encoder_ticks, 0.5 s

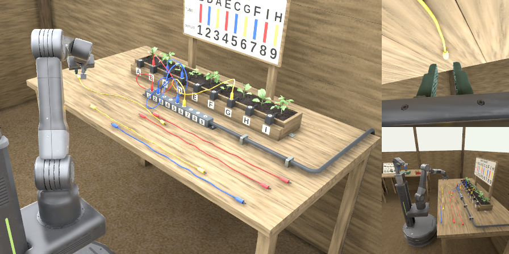R joints -51 30 72 18 36 154, 496 499 66, 29 64 -71, -91 41 0, 24. Torso joints 187. Base. Camera -504 -1163 866, 63 59 -50, 70 -71 4
1472,2387,2863,2256,2458,3804,24,187,0,0,2048

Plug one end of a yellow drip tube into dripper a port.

1465,2427,2831,2252,2449,3811,24,187,0,0,2048
